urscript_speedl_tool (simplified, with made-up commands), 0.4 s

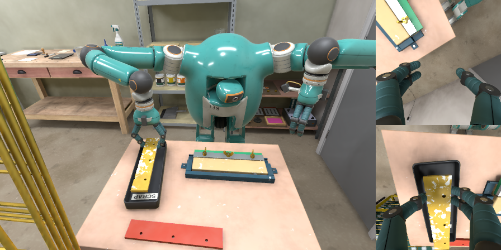R -155 456 600, 0 100 -4, 100 0 -2, 42, tips 0 -29 145, 12 30 146, -12 30 147. L 357 373 567, 1 100 0, 65 -1 76, 70, tips 0 44 145, 12 -43 147, -12 -43 146. Base. Camera 525, -2 53 85, 100 4 0

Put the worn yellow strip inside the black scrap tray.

right: speedl(in_tool([0.003, -0.003, 0.001, -0.01, 0.01, -0.07]), a=5)
right: rq_move(200)
right: set_thumb([0.000, 0.000, 0.000])
right: set_index([0.000, 0.000, 0.000])
right: set_middle([0.000, 0.000, 0.000])
left: speedl(in_tool([0.000, 0.000, 0.000, 0.00, 0.00, 0.00]), a=5)
left: rq_move(114)
left: set_thumb([0.000, 0.000, 0.000])
left: set_index([0.000, 0.000, 0.000])
left: set_middle([0.000, 0.000, 0.000])
set_base([0.000, 0.000, 0.000])
